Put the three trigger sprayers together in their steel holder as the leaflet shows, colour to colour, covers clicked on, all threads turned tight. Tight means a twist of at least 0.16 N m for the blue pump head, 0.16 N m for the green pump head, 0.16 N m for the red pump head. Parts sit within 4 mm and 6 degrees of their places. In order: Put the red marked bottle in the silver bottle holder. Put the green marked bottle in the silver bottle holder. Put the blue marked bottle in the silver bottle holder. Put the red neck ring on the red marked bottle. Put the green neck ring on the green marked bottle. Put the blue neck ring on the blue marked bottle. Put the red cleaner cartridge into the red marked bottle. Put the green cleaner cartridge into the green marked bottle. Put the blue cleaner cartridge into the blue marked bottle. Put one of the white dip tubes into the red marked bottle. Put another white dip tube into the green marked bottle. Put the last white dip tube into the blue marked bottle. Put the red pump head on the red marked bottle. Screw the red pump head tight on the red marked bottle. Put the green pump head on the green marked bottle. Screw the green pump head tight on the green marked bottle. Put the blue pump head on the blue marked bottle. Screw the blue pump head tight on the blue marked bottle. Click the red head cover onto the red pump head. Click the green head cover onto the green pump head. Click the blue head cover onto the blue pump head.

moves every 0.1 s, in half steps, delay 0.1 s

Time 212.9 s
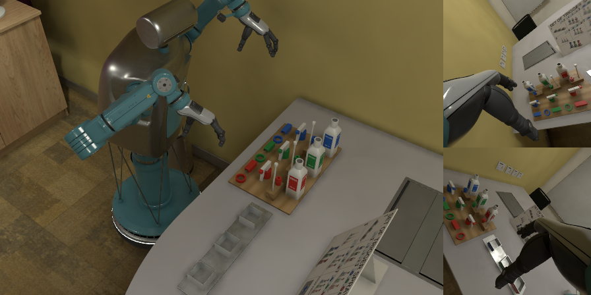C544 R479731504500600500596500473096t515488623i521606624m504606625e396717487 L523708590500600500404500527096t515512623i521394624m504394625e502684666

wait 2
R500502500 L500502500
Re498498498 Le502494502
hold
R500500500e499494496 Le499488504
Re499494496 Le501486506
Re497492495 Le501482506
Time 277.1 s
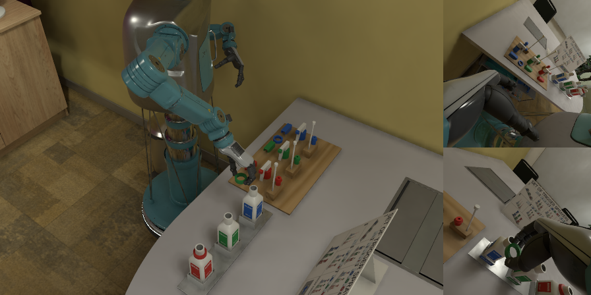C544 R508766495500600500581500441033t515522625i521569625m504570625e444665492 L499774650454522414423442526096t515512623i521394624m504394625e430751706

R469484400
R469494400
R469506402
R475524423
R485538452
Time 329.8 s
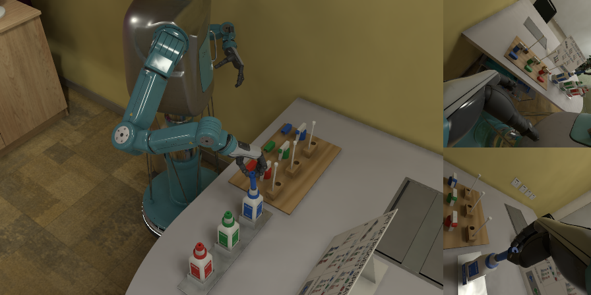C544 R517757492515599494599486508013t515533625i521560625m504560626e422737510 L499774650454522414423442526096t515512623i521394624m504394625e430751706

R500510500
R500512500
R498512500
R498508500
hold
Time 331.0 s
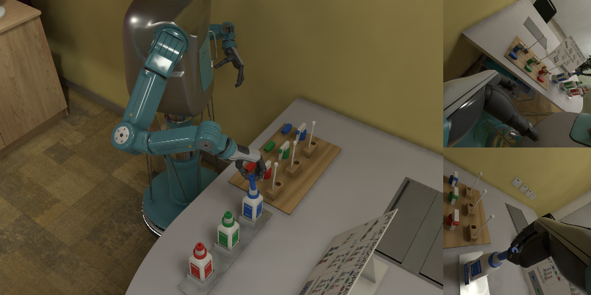C544 R517761493513599494599487508013t515533625i521560625m504560626e421738511 L499774650454522414423442526096t515512623i521394624m504394625e430751706

R512506500498500518500
R508522502498500512500
R504540501
R500548500
R500544500
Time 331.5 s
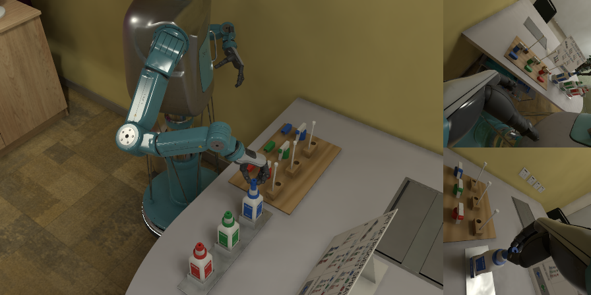C544 R518767493503600493600498508013t515533625i521560625m504560626e426735507 L499774650454522414423442526096t515512623i521394624m504394625e430751706

R500528500
R500514500t501503499i500499500m500498499
Rt500501500m500499500
Rt500499500i500501500m500501500
Rt500499500i500502500m500502500
Rt500498500i500503500m500503500
Rt500497500i500503500m500503500
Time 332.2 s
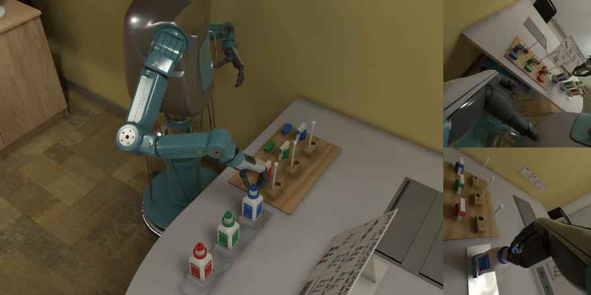C544 R518772493503600493600497508015t515531625i521561625m504561626e425737509 L499774650454522414423442526096t515512623i521394624m504394625e430751706

Rt500494500i500506500m500506500
Rt500493500i500506500m500506500
Rt500496500i500504500
Rt500499500m500501500
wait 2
R503484505
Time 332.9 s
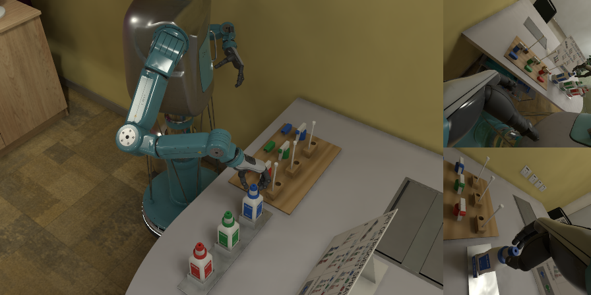C544 R518772493503600493600497508029t515525625i521568625m504568626e425738509 L499774650454522414423442526096t515512623i521394624m504394625e430751706

R508468510500502500500
R518462522502516500500
R526466532504530501500t500501500i500499500m500499500
R531470537504536499500
R535476540504536499500t500501500
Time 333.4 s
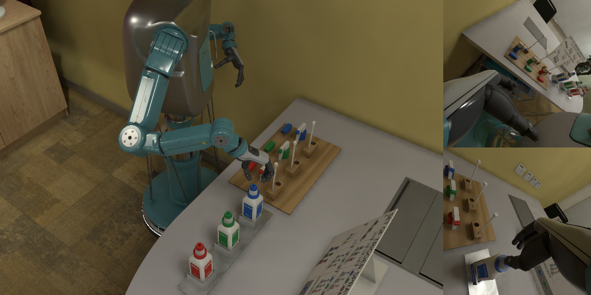C544 R522765497502600494600498497028t515525625i521568625m504568626e428737507 L499774650454522414423442526096t515512623i521394624m504394625e430751706

R536484544504536501500
R536488544504536501500
R536492544504536501500
R536496544504536501500
R538502546504538501500
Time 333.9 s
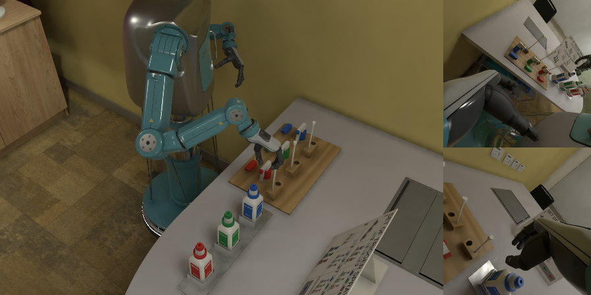C544 R531761508500600497593499464027t515526625i521567625m504567626e442741507 L499774650454522414423442526096t515512623i521394624m504394625e430751706

R536510544504536499500
R528524534504524499500
R520534524502514500500
R510528512
R503514505
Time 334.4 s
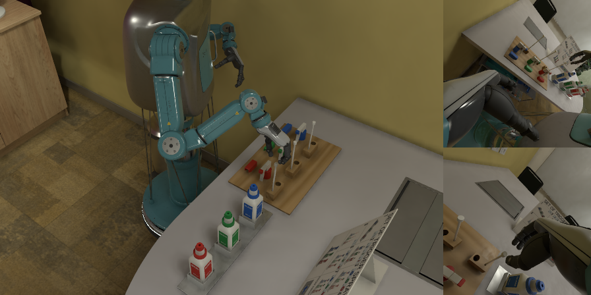C544 R539765518500600500581500441027t515526625i521567625m504567626e455748514 L499774650454522414423442526096t515512623i521394624m504394625e430751706

hold
R498502500
hold
hold
hold
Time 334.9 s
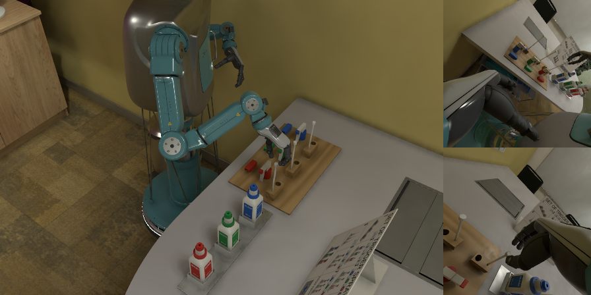C544 R539767519500600500581500441027t515526625i521567625m504567626e455749515 L499774650454522414423442526096t515512623i521394624m504394625e430751706

R500512500
R500524502
R498528502
R498526502
R500518502
